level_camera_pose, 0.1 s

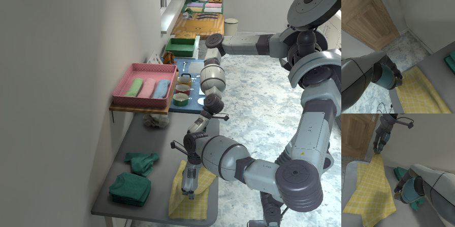R 109 997 1172, -16 98 -13, -74 -21 -64, 0, tips 21 50 153, 29 67 155, 6 65 155. L 69 1001 880, 4 95 31, 14 -31 94, 0, tips 21 -50 154, 30 -67 155, 6 -62 154. Base. Camera 1892, -1 56 83, 100 1 0
R527749543484598487426479436000t500500500i500500500m500500500 L517750470504595531514469594000t500500500i500500500m500500500 B500500500

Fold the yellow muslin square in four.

Rt501510497i500494498m500497499 Lt502483494i499511496m500504498
